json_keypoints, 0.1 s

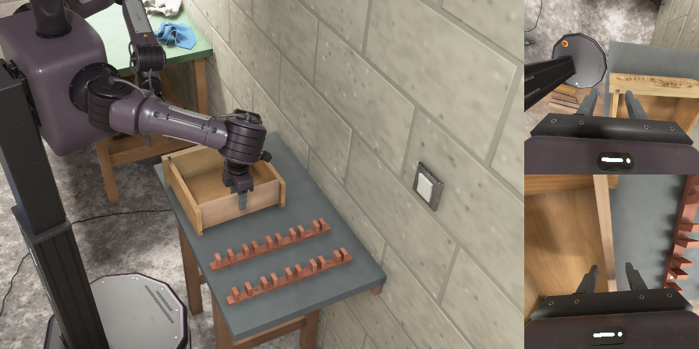R 393 -240 75, -2 1 -100, -19 -98 0, 50. L 290 30 180, 3 0 -100, 98 -19 3, 50. Base. Camera -290 -1264 1286, 45 59 -67, 80 -60 0
{"right": {"points": [395.7, -241.2, 194.6, 399.7, -205.7, 74.8, 386.2, -274.5, 74.5]}, "left": {"points": [287.3, 30.8, 300.0, 324.9, 23.3, 181.0, 255.9, 37.1, 179.1]}, "base": [0.0, 0.0, 0.000]}

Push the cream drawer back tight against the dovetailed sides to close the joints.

{"right": {"points": [396.8, -243.1, 229.4, 400.5, -207.6, 109.6, 387.1, -276.5, 109.4]}, "left": {"points": [287.2, 30.9, 299.9, 324.8, 23.4, 180.9, 255.9, 37.1, 179.0]}}
